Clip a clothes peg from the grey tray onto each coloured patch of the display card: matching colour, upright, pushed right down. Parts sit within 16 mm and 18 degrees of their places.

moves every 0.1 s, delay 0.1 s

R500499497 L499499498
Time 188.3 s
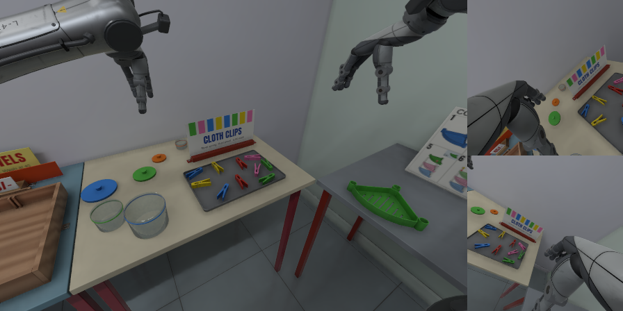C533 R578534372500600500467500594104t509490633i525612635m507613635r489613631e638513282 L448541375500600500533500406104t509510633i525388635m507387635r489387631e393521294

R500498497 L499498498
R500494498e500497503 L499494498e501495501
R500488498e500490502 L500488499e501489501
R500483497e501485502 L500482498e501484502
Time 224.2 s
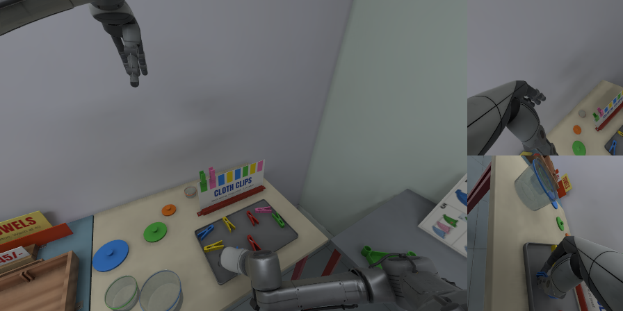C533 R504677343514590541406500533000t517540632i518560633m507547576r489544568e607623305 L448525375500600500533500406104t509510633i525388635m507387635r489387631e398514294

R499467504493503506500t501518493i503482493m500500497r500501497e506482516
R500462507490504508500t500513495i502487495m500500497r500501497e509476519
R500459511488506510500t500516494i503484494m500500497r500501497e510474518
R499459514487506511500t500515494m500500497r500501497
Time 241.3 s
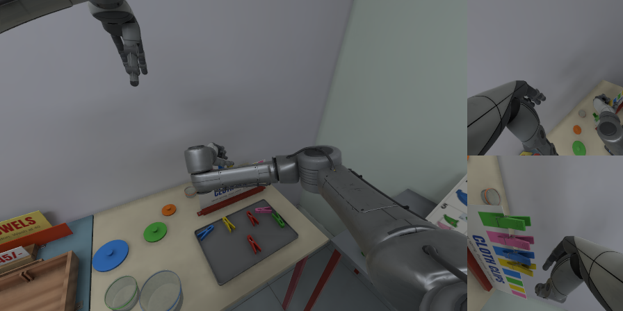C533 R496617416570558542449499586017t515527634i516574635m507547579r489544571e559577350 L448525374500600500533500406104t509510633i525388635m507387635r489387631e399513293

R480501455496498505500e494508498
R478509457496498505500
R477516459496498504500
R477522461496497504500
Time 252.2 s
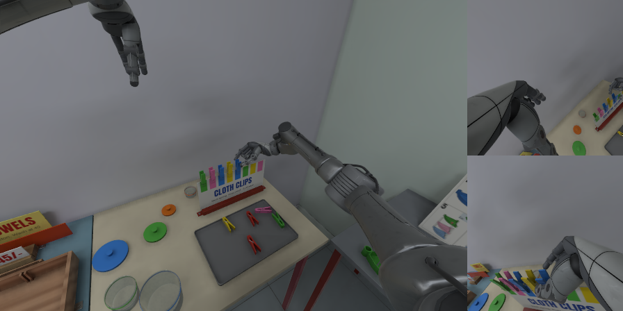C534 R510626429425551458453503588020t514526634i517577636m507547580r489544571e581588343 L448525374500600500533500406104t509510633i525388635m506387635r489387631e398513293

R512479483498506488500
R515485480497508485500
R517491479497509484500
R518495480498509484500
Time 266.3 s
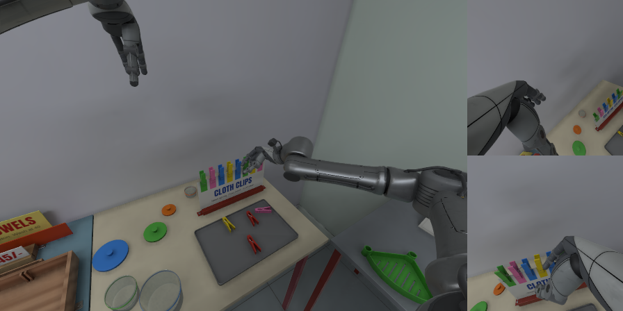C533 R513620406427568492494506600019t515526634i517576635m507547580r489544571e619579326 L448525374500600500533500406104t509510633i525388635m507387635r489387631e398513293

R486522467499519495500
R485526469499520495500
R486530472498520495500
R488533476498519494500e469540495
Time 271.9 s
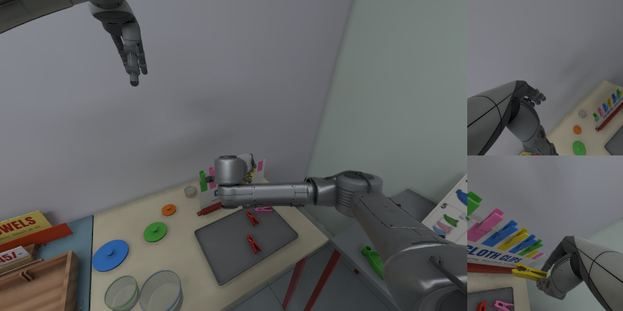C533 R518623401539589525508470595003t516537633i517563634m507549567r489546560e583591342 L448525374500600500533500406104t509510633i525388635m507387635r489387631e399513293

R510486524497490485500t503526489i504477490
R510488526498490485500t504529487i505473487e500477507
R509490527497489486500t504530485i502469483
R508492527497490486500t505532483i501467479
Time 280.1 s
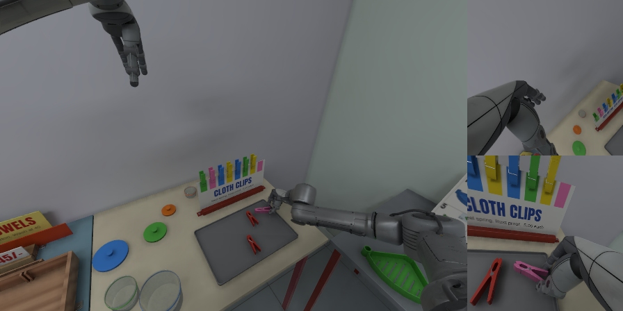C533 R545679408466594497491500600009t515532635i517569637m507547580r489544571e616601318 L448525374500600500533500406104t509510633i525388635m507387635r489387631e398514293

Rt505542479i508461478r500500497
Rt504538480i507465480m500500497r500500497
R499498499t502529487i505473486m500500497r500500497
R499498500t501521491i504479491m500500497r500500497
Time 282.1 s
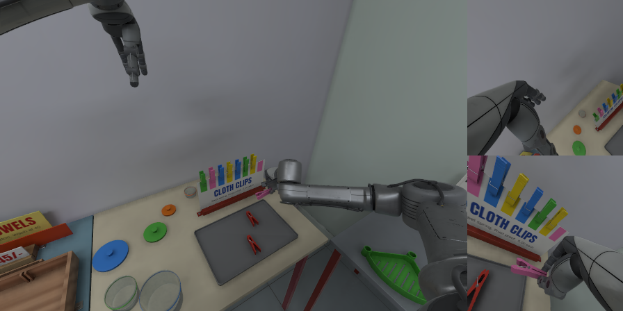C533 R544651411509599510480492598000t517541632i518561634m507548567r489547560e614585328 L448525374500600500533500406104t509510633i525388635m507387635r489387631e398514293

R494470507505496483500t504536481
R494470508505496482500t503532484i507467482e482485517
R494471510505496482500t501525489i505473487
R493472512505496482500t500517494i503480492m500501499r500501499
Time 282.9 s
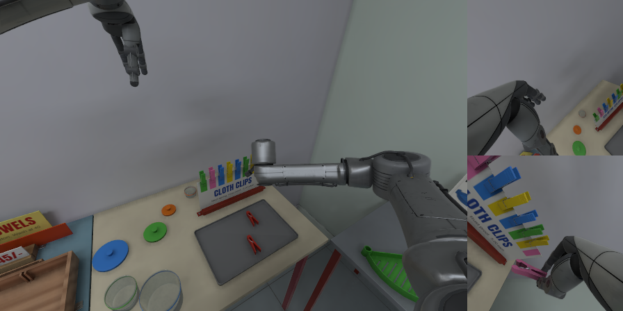C533 R541625422555578529464492593003t516537634i518563635m507549566r489547559e599574341 L448525374500600500533500406104t509510633i525388635m507387635r489387631e398513293

R491483521505496482500t501517494
R491486524506496483500t500517494i502484494e469496513
R490491526506496483500t501522491i504479491e467498512
R489497526506496483500t502528489i505474488e465503510
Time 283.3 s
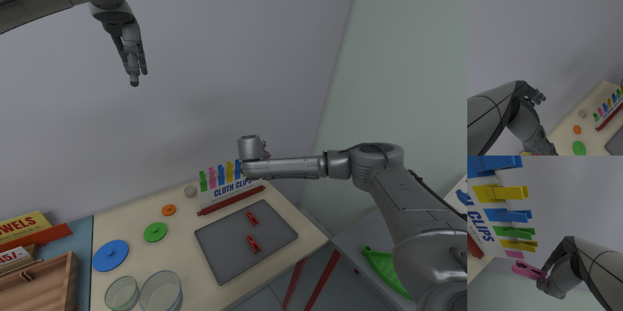C533 R538617433572558538457496590004t516536634i517563635m507549567r489547560e588571346 L448525374500600500533500406104t509510633i525388635m507387635r489387631e398513293

R489501522505496484500t503532486i506470485
R491503515504496487500t503534484i506467482
R495503507503497492500t503535481i507465479
Rt504536480i508464478
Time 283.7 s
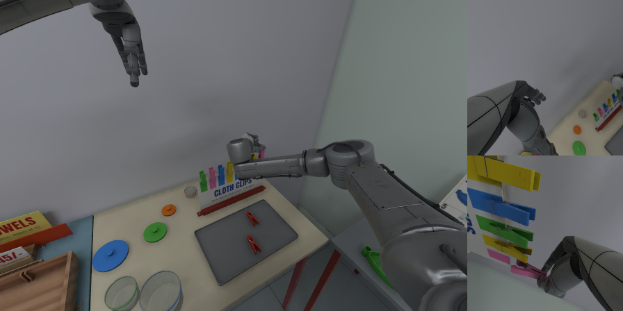C534 R534616443581537545452500588000t517540633i517561634m507549567r489547560e576572349 L448526374500600500533500406104t509510633i525388635m507387635r489387631e399514293

R500499499t502529486i506470484
Rt500521491i504477489m500500498r500501498
Rt499513495i502485494
Rt499510496i502488495m500500499r500501499
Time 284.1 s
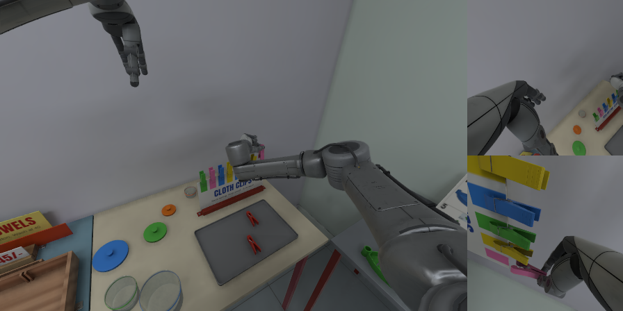C533 R534617444582534546450501587000t517541633i518561634m507549567r489547560e574573349 L448525374500600500533500406104t509510633i525388635m507387635r489387631e398513293

R499500498t499510497m500500501r500500501
R500500497t500514496
Rt500519494i502482493
R500499498t501521493i502481493m500500501
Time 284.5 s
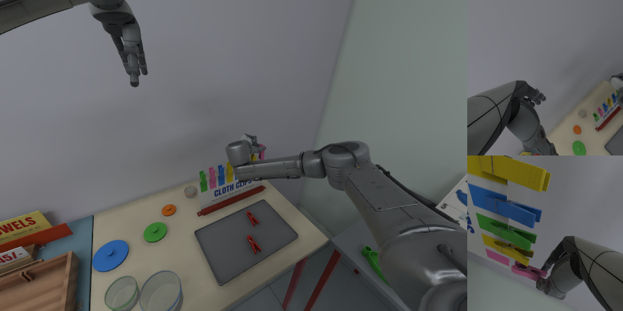C534 R534617444582534546450501587006t516534634i518565635m507549566r489547559e575573349 L448525374500600500533500406104t509510633i525388635m507387635r489387631e398514293

Rt501521493
Rt501520493
Rt500520493
R499499498501500500500t500519493i503481492
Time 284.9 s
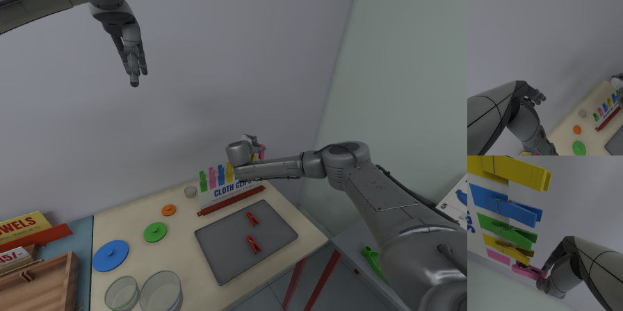C533 R534617444582534546450501587004t516536634i517564635m507549567r489547559e575573349 L448525374500600500533500406104t509510633i525388635m506387635r489387631e398514293

R498503498502501500500t500519493
R498507498503502500500t500519493
R498510498t500519493i503482493
R499512498t500519493
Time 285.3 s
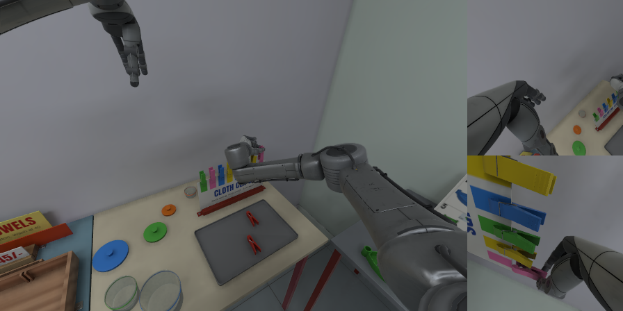C533 R534619444582533546452498588004t516536634i517563635m507549567r489547559e573575349 L448525374500600500533500406104t509510633i525388635m507387635r489387631e398514293

R499513498t500519493
R500513498t500519493
R500510498t500519493
R500507498t500513496i502487496
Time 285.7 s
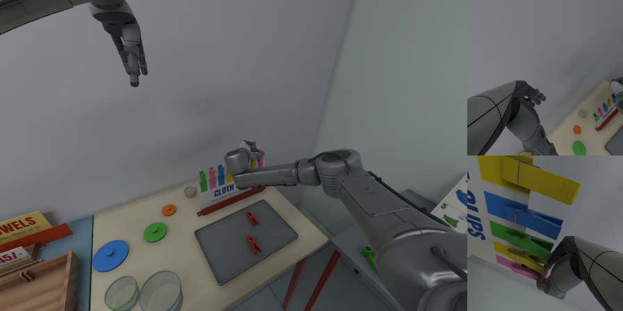C533 R533625444582533546452498588003t516537634i517563635m507549567r489547559e571579348 L448525374500600500533500406104t509510633i525388635m507387635r489387631e398514293

Rt500504499i501496499
R499501499t500499500i500500499
R500501499i500498499
R500501498i500498499
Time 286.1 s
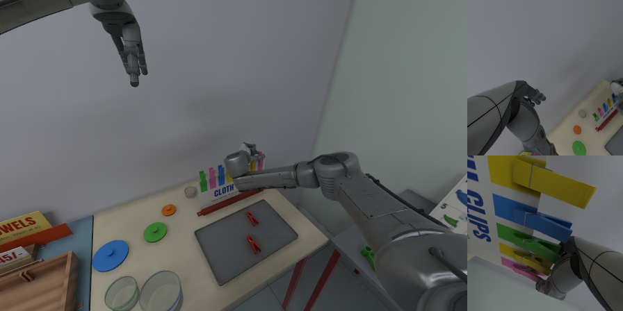C533 R533628444582533546452498588010t516532635i517567636m507549567r489547559e571581348 L448525374500600500533500406104t509510633i525388635m506387635r489387631e398514293

Rt500503499
Rt500500499i500500499
Rt499496499i500505499m500500502r500498504
Rt499494500i500508500m500498507r500497507
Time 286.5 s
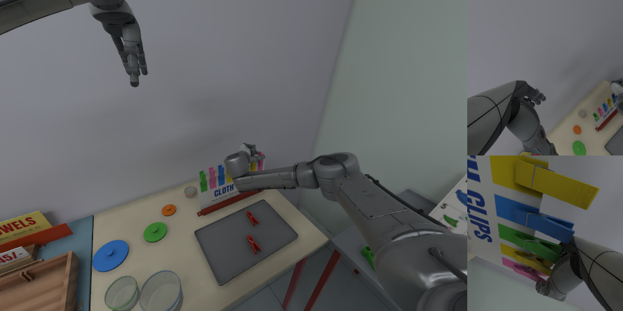C533 R533628444582533546452498588011t515531634i516569635m507549567r489547560e571581348 L448525374500600500533500406104t509510633i525388635m507387635r489387631e398514293

Rt499494500m500496507r500497508
Rt500497501i500503501m500498508r500498507
R500497498m500500506
R500497498m500501505r500500503
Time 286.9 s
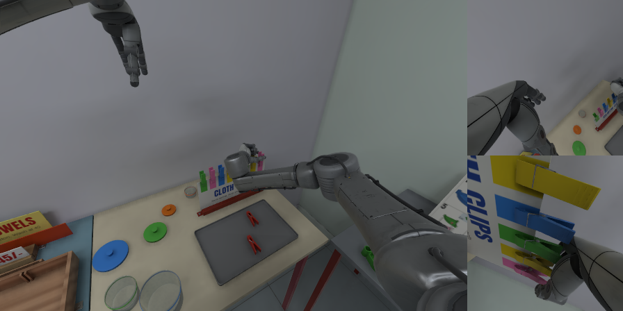C533 R533628444582533546452498588019t514525634i516576635m507546576r489543569e571581348 L448525374500600500533500406104t509510633i525388635m507387635r489387631e398514293

hold
hold
R500490498t500499500i500501500
R501481496t500495500i500504500e502489503
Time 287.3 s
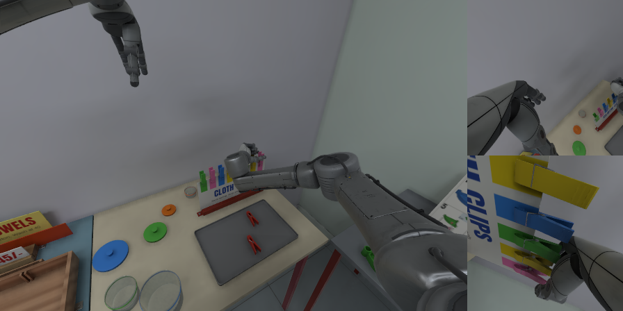C533 R534628444582533546452498588019t514526635i516576636m507547580r489544571e571581348 L448525374500600500533500406104t509510633i525388635m507387635r489387631e398513293

R504475490t499492500i500508500e509484503
R508472484t499490500i500510500
R511473479t499489500i500511500
R513477476t499490500i500510500
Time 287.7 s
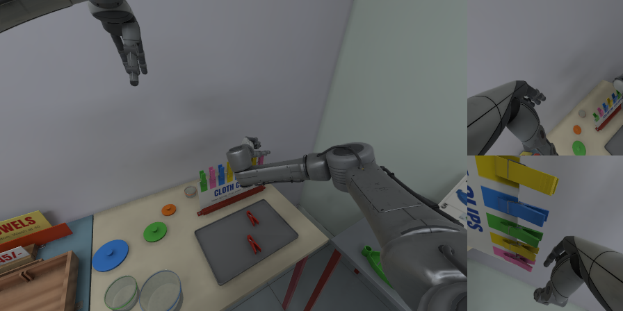C534 R536617439582533546452498587033t513517635i516585636m507547580r489544571e577574349 L448525374500600500533500406104t509510633i525388635m507387635r489387631e399513293

R514482473
R515485471
R516488470e522492493
R516490470e520492493
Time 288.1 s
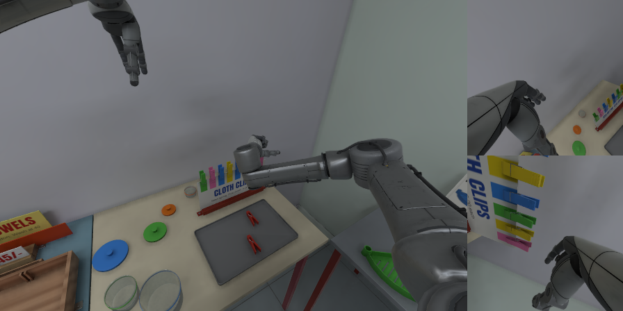C533 R542610428582533547451498587045t512509634i516593636m507547580r489544571e589569346 L448525374500600500533500406104t509510633i525388635m507387635r489387631e398513293

R514492474e516494494
R511494479
R506497487
hold
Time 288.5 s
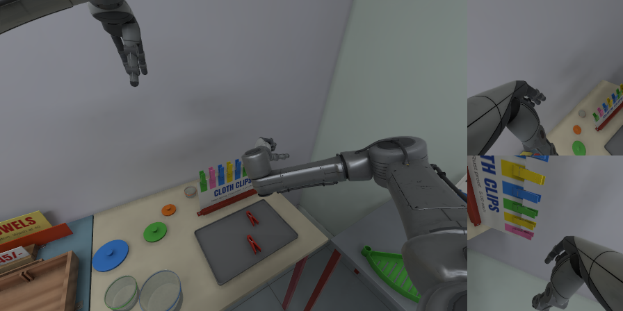C533 R548607418582533547451498587045t512508634i516593636m507547580r489544571e598566343 L448525374500600500533500406104t509510633i525388635m506387635r489387631e398513293

hold
hold
hold
hold
hold
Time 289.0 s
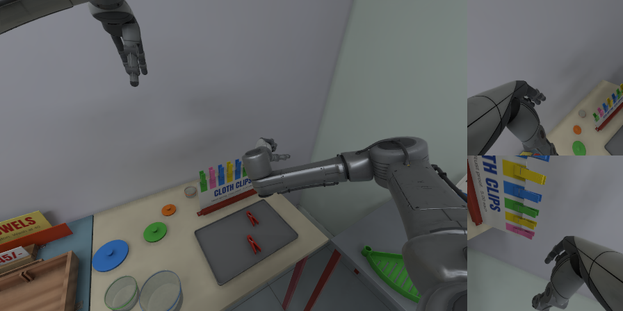C533 R548607418582533546452498588045t512508634i516593636m507547580r489544571e598566342 L448525374500600500533500406104t509510633i525388635m507387635r489387631e398513293

hold
hold
hold
hold
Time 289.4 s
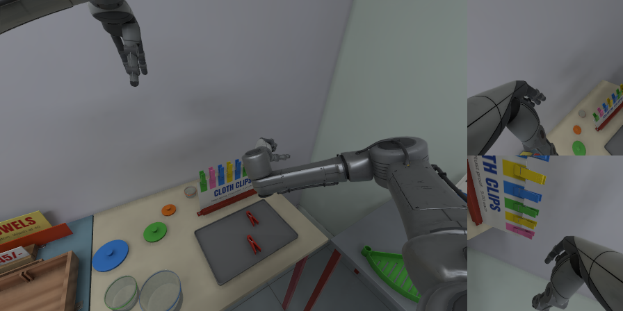C533 R548607418582533546452498588045t512508634i516593636m507547580r489544571e598566343 L448525374500600500533500406104t509510633i525388635m507387635r489387631e398513293

hold
hold
hold
hold
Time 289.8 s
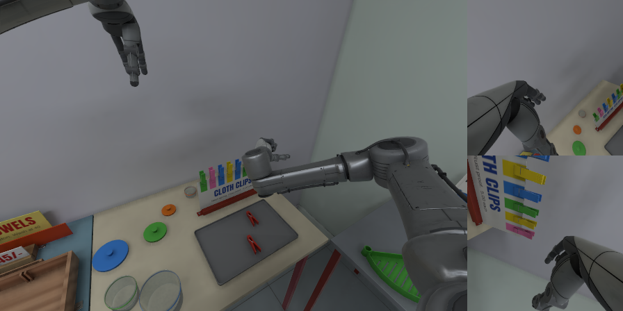C533 R548607418582533546452498588045t512508634i516593636m507547580r489544571e598566343 L448525374500600500533500406104t509510633i525388635m507387635r489387631e398513293

done
